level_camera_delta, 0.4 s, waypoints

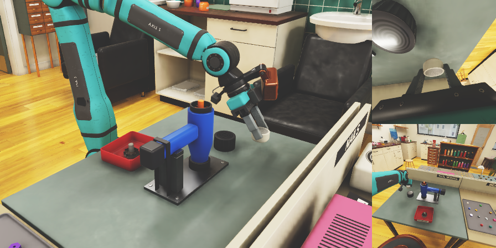R 206 423 861, 50 83 -25, 44 0 90, 48. Camera 477, 0 42 91, 100 -1 0

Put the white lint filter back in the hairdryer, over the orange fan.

R411368445500525499494
